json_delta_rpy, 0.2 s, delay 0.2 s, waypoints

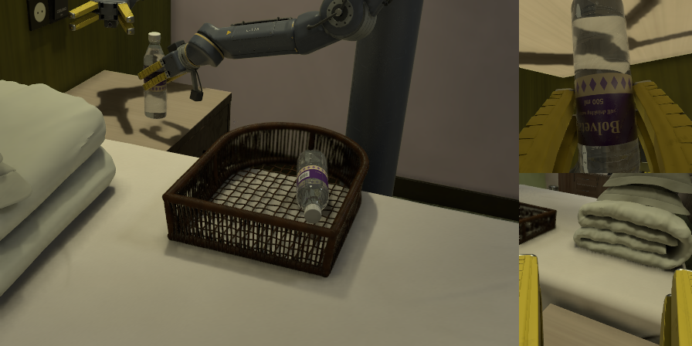R 638 -316 199, 49 87 -7, 87 -49 1, 110. L 511 -289 53, 30 -77 -57, 93 37 -1, 51. Camera 1139 1347 686, -45 -77 -46, -87 48 5

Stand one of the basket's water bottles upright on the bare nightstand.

{"right": {"position": {"x": -0.1, "y": 0.0, "z": 0.1}}, "left": {"position": {"x": 0.5, "y": -0.7, "z": -14.1}, "rotation": {"roll": 0.3, "pitch": -0.1, "yaw": -0.1}, "grip": 0.36}}
